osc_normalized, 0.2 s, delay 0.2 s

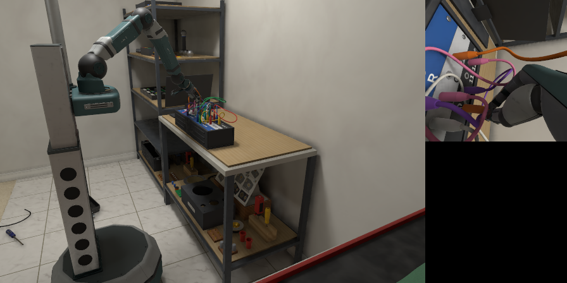R 656 239 959, 52 -25 -82, 52 85 7, 0, tips 14 39 125, 16 55 127, 6 44 74. Base. Camera -4 -1337 1339, 40 85 -35, 90 -43 0

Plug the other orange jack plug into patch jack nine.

[0.004, -0.006, -0.045, 0.000, 0.000, 0.000, 1.00, 0.000, 0.000, 0.000, -0.001, -0.006, -0.005, 0.000, 0.000, -0.006, 0.000, 0.000, 0.000]
